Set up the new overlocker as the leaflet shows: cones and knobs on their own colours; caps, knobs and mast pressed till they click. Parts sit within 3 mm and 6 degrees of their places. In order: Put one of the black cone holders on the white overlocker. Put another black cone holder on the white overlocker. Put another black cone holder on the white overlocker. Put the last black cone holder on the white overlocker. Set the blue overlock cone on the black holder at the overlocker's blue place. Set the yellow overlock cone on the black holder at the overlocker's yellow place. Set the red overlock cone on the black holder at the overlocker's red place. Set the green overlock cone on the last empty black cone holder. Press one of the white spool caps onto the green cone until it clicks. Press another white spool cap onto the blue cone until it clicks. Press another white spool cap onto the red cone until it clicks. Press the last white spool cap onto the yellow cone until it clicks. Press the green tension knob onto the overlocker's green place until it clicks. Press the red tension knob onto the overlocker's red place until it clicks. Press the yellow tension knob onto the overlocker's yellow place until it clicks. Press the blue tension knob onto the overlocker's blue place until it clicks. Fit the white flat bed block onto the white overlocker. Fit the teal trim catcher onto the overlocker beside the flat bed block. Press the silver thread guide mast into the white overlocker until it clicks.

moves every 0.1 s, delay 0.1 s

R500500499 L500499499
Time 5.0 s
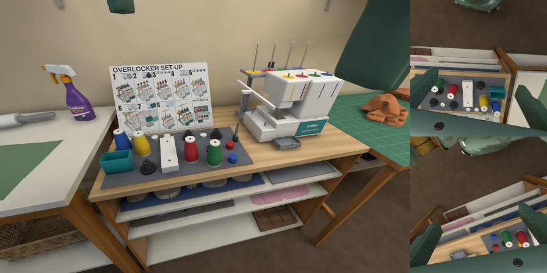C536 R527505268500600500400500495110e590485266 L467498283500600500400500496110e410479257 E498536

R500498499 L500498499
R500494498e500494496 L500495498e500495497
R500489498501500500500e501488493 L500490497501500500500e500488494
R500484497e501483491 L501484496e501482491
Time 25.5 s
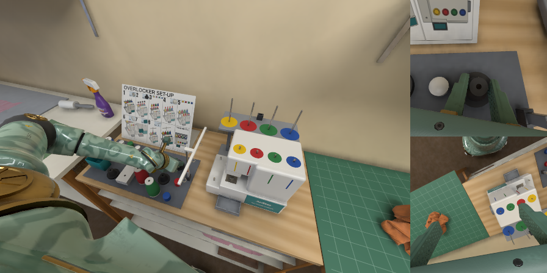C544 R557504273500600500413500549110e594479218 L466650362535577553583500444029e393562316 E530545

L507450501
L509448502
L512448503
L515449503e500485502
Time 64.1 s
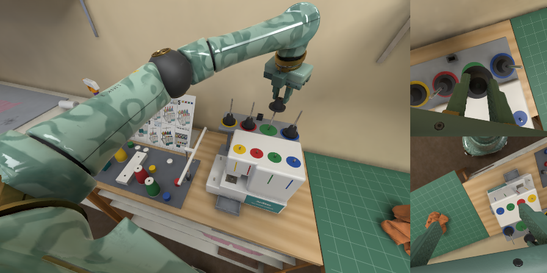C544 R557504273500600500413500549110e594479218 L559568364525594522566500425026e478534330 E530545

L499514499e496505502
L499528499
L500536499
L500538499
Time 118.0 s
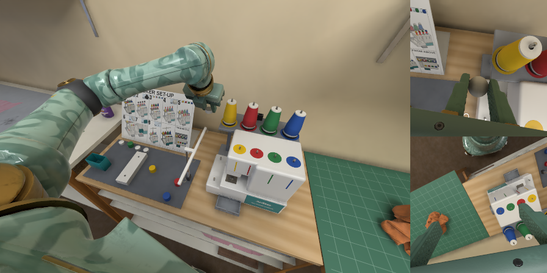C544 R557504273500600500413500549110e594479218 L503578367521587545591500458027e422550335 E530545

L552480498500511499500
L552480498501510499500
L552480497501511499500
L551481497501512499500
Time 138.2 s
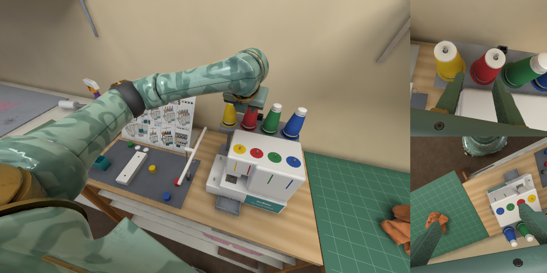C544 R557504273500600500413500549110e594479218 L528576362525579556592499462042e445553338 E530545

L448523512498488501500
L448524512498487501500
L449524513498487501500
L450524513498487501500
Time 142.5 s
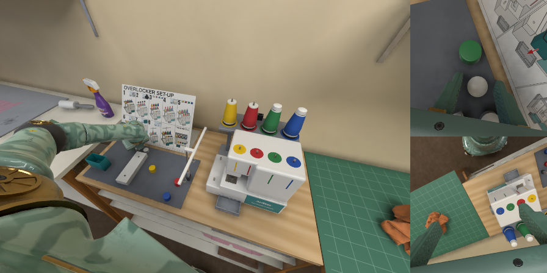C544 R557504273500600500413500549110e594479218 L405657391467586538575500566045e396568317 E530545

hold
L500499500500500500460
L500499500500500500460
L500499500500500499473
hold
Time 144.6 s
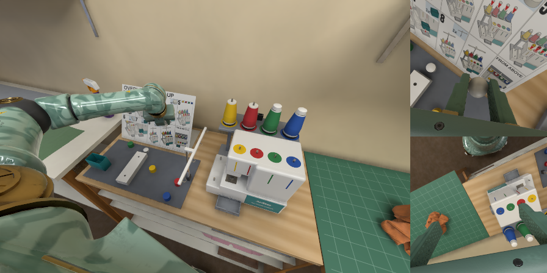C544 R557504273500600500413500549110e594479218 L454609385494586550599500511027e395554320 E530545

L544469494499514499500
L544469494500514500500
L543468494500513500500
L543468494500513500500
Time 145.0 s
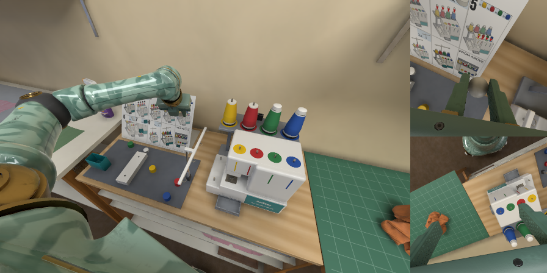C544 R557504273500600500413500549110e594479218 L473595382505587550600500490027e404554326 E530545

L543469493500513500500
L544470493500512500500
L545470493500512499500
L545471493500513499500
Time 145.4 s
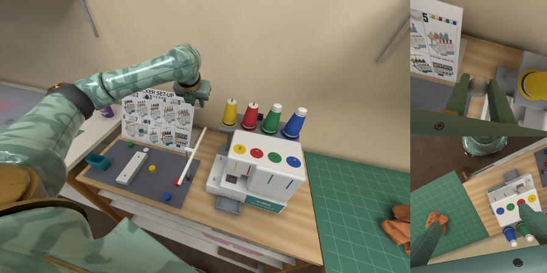C544 R557504273500600500413500549110e594479218 L492581379514587548596500471027e417551333 E530545

L546473493501513499500
L547475492501513500500
L548477492500513500500
L549481492500513499500
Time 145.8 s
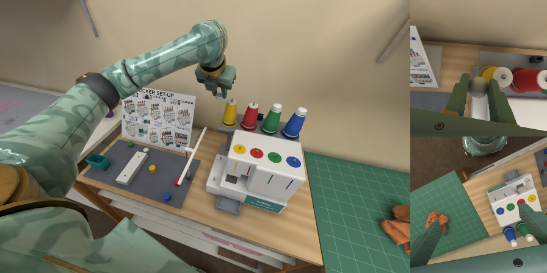C544 R557504273500600500413500549110e594479218 L513569376523587544588500453027e433547338 E530545

L547486492501513499500
L538493493501511499500
L529498494500510499500
L521503495500509499500
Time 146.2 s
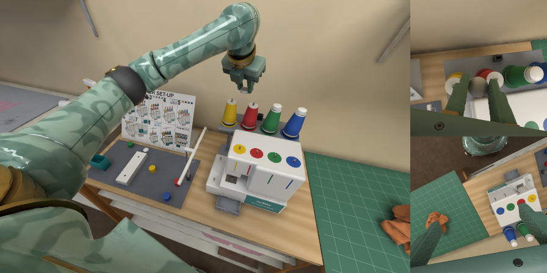C544 R557504273500600500413500549110e594479218 L532563372531587539578500437027e450544338 E530545

L516507497500508500500
L511510498500507500500
L507511498500506499500
L503507498501504499500
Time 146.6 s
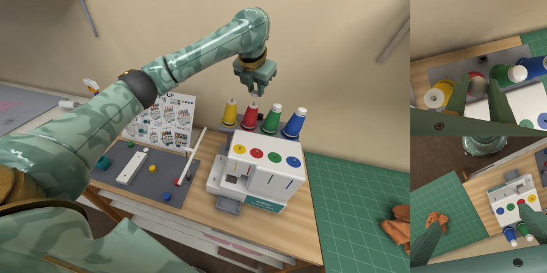C544 R557504273500600500413500549110e594479218 L540566371536587534569500428027e455547338 E530545

L500502499
hold
hold
hold
hold
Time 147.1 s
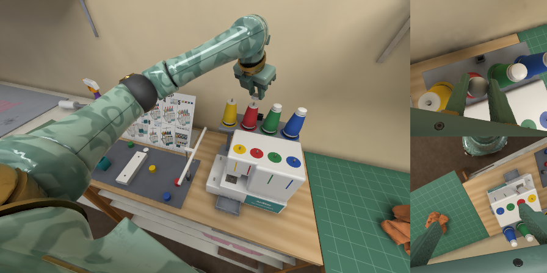C544 R557504273500600500413500549110e594479218 L541568370538586534567500425027e455549337 E530545

L499500500
hold
L499499499
L499499499
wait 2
L500505500
L500509500
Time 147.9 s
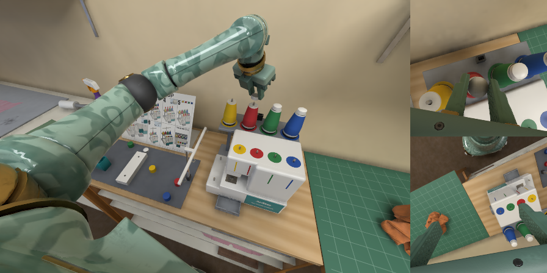C544 R557504273500600500413500549110e594479218 L541568370538586534567500425027e455549337 E530545

L499509500500500499500
L499508500
L500507499
L500506499
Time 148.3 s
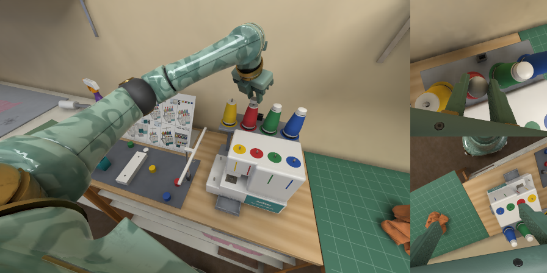C544 R557504273500600500413500549110e594479218 L541572371539586533567499425027e454551337 E530545

hold
hold
hold
hold
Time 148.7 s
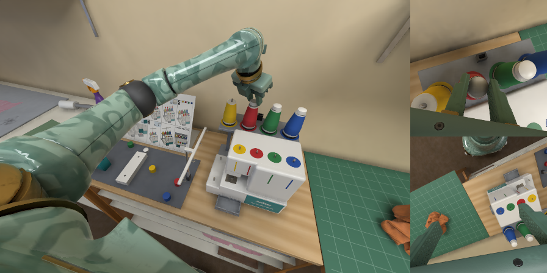C544 R557504273500600500413500549110e594479218 L541574371539586534567499425027e453552337 E530545

L499502500
L499505500
L499506500
L499507500
hold
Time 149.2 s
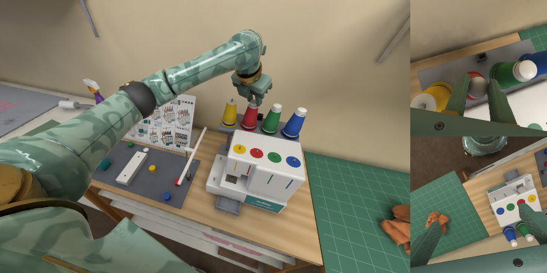C544 R557504273500600500413500549110e594480218 L541575371539585534567499425027e453553337 E530545

hold
L499504500
L499501500
L499498500
L499496500
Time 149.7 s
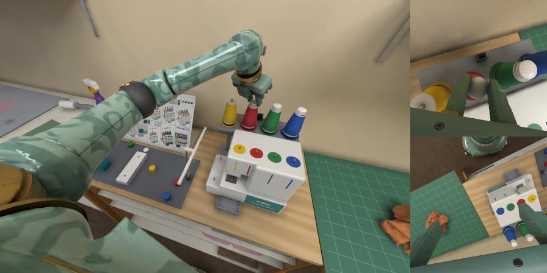C544 R557504273500600500413500549110e594480218 L541575371539586533567499425027e453553337 E530545

L499495500
hold
hold
L499495500501500500515
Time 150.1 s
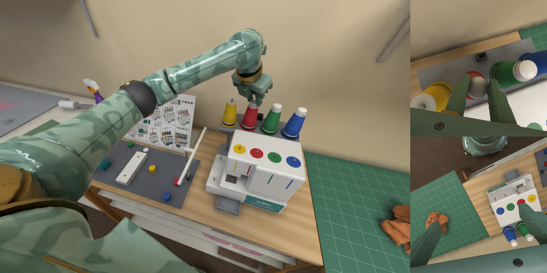C544 R557504273500600500413500549110e594479218 L541574370539586533566499425027e453552337 E530545

hold
hold
hold
L496493497
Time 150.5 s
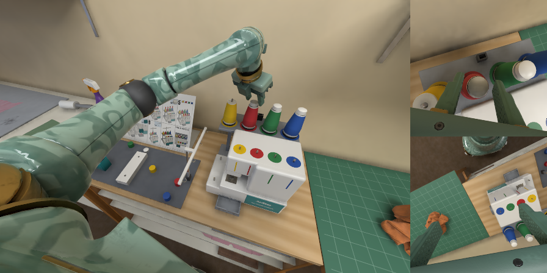C544 R557504273500600500413500549110e594479218 L541573371539586533566499425042e454552337 E530545

L489479491
L478471488
L465473488
L457486493499497500500
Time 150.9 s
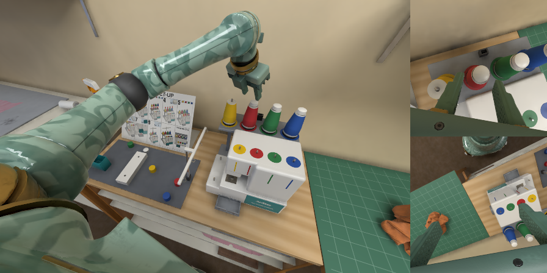C544 R557504273500600500413500549110e594480218 L534565367539586534566500425042e449548338 E530545

L455506500499491500500
L455522505499489501500
L455530508499490501500
L455532509500490501500
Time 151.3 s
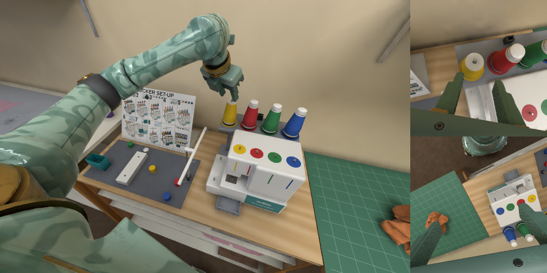C544 R557504273500600500413500549110e594480218 L514569368534586538575499434042e431548337 E530545

L455533508500491501500
L455533508500491500500
L455532508500491500500
L455532508499492501500
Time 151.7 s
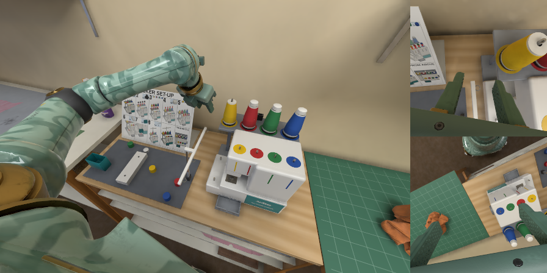C544 R557504273500600500413500549110e594480218 L495583372529586543584499445042e413554331 E530545

L456532508499492501500
L456532509500491500500
L455532508500491500500
L455532508500491501500
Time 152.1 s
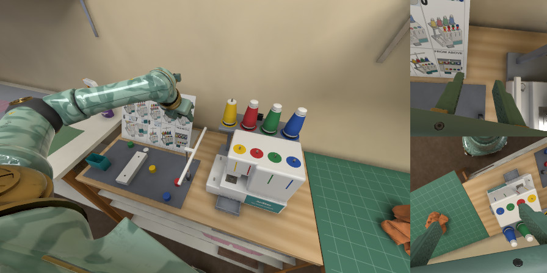C544 R557504273500600500413500549110e594480218 L475598376523586545590499457042e398556323 E530545

L456532508500491501500
L456532508500492500500
L455532508500492500500
L455532508500491500500
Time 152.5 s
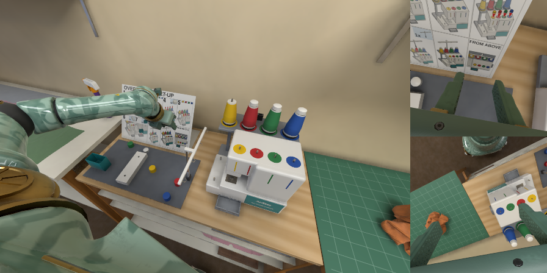C544 R557504273500600500413500549110e594480218 L456612380516586548595500469042e388553314 E530545

L455532508500491501500
L455531508501491501500
L456532508501492500500
L457532508500491500500
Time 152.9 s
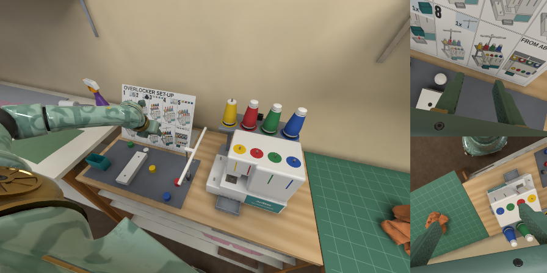C544 R557504273500600500413500549110e594479218 L436627384509586550598500482042e384551310 E530545

L460532507500490500500
L468530505500492501500
L478528503
L488521501
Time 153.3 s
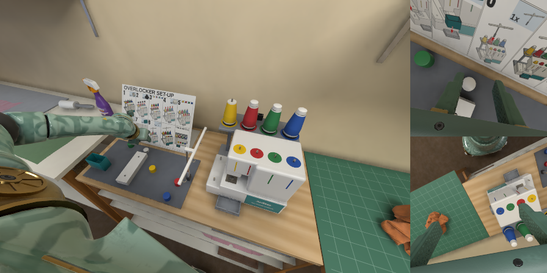C544 R557504273500600500413500549110e594479218 L420641387503587550600501494042e383554309 E530545

L496509500
L499501500
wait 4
L501499500
hold
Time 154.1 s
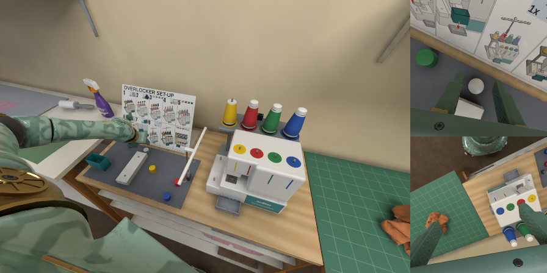C544 R557504273500600500413500549110e594479218 L418645387502586550600501494042e384556309 E530545

hold
hold
L501508499500500499503
L501517499
L500520500
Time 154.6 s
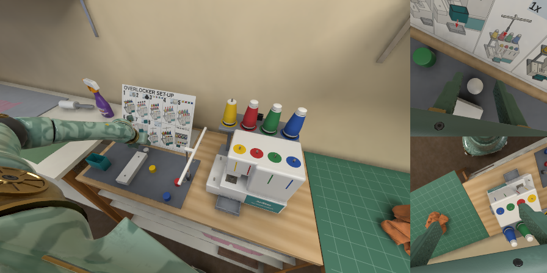C544 R557504273500600500413500549110e594479218 L419648387503587550600500494045e385557310 E530545

L500519500
L500517499
L500514499
L499508499
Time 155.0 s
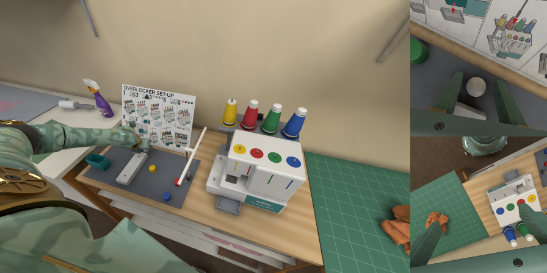C544 R557504273500600500413500549110e594479218 L419656387503587550600500494045e388563310 E530545

hold
L500499500
hold
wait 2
L500499500500501499460
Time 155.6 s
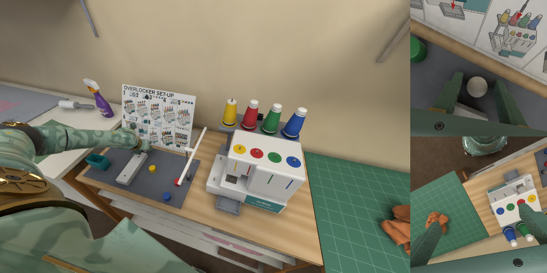C544 R557504273500600500413500549110e594479218 L419657387503586550600500494045e388564311 E530545

L500499500500501499460
L500500499500500500461
L500500499
L501491500
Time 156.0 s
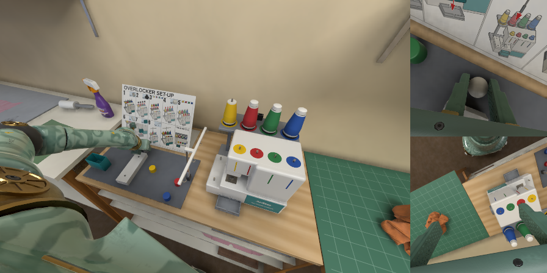C544 R557504273500600500413500549110e594479218 L419657387504586550600499493027e388564311 E530545

L502476500
L510464499500501500500
L520458498500503500500
L531458497500504500500
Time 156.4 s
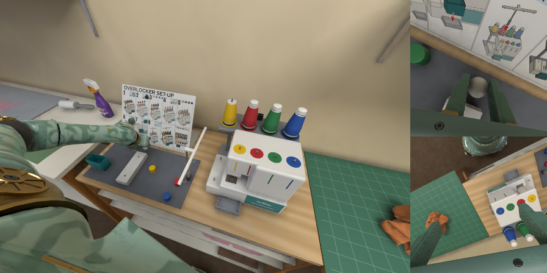C544 R557504273500600500413500549110e594479218 L420648387504586550600500493027e386558310 E530545

L539462497499505500500
L543465497499506500500
L544466496500507500500
L544466496500507500500
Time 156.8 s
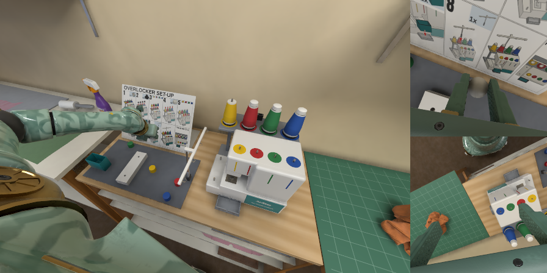C544 R557504273500600500413500549110e594479218 L436631386508587549599500485027e385554311 E530545

L545467496500506500500
L544467496500506500500e515503514
L543467496500506500500
L544466496500506499500
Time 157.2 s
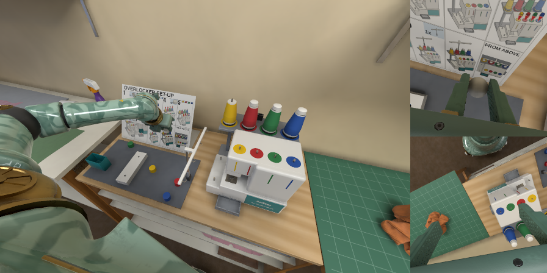C544 R557504273500600500413500549110e594480218 L456616384512587549597500476027e390556316 E530545

L544467496500507499500
L543467496500507500500
L543467496500506500500
L544466496500506500500
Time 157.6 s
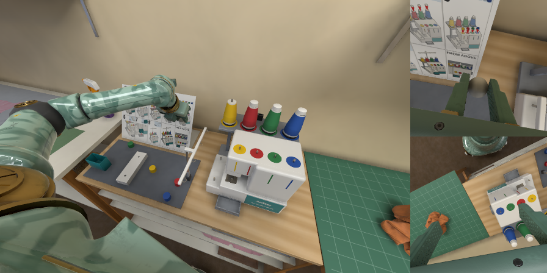C544 R557504273500600500413500549110e594480218 L475602382518586547594499466027e400558323 E530545

L544466496500506500500
L544466496500506500500
L543467496500506500500
L543467496500506500500
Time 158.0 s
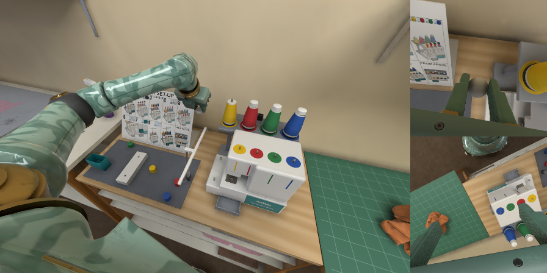C544 R557504273500600500413500549110e594480218 L494587380522587545591500457027e416557332 E530545

L543467496501506500500
L540470496501506499500
L533475496500506499500
L526484496500505499500
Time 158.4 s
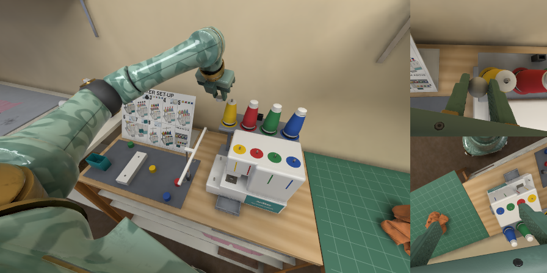C544 R557504273500600500413500549110e594480218 L513573378526587543586500449027e433551337 E530545

L520494497
L513499499
L506500500
hold
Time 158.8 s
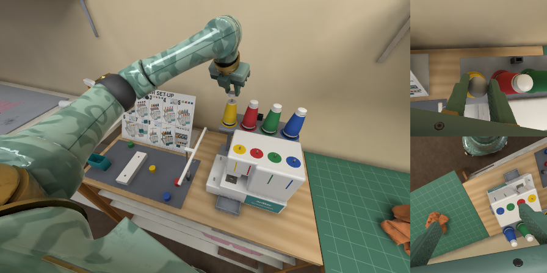C544 R557504273500600500413500549110e594480218 L522569377528587542584499445027e441549338 E530545

hold
hold
hold
L500504499
L499508499
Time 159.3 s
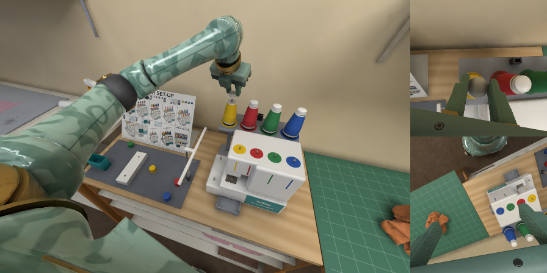C544 R557504273500600500413500549110e594480218 L522569377528586542584499445027e441549338 E530545

L499508499
L500507500
L500506500
L500506499
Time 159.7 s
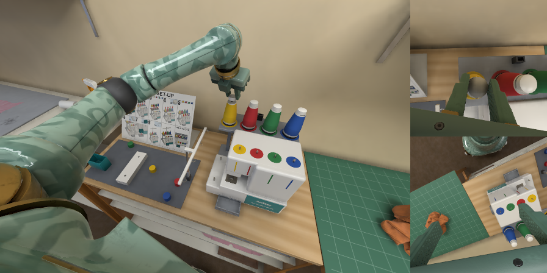C544 R557504273500600500413500549110e594480218 L522573377528586542584499445027e441551338 E530545

hold
hold
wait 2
L500502500
L500505500
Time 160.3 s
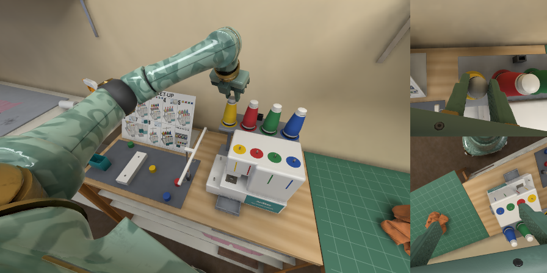C544 R557504273500600500413500549110e594480218 L522574377528586542584499445027e441552338 E530545

L500506500
L500508500
hold
hold
